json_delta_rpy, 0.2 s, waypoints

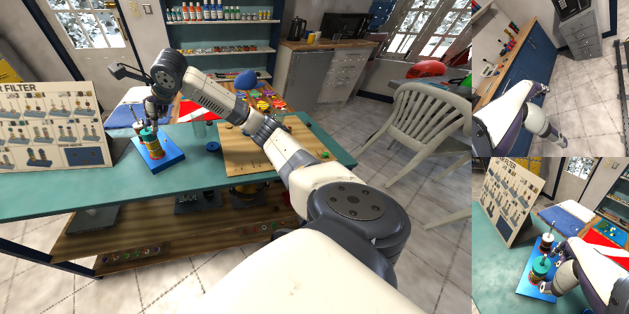R 627 -154 158, 4 36 -93, 99 -16 -1, 38, tips 15 10 124, 15 83 126, 6 43 74, -10 40 64, -21 39 58. L 101 732 204, 0 0 -100, 12 -99 0, 96, tips 15 12 123, 21 -106 124, 4 -106 125, -13 -107 122, -28 -104 102. Base. Head -43 44. Camera 110 -55 447, 53 -49 -69, -68 -73 0

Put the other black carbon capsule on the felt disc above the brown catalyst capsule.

{"right": {"position": {"x": -29.4, "y": -40.8, "z": -6.0}, "rotation": {"roll": -0.4, "pitch": 0.3, "yaw": -3.5}, "thumb": {"thumb_x": -0.1, "thumb_y": 0.1, "thumb_z": 0.0}, "index": {"index_x": 0.0, "index_y": 0.4, "index_z": 0.0}, "middle": {"middle_x": 0.0, "middle_y": 0.1, "middle_z": -0.5}, "ring": {"ring_x": 0.0, "ring_y": -0.2, "ring_z": 0.7}, "little": {"little_x": -0.1, "little_y": 0.0, "little_z": 1.1}}, "left": {"position": {"x": -0.3, "y": -0.8, "z": 0.7}}}
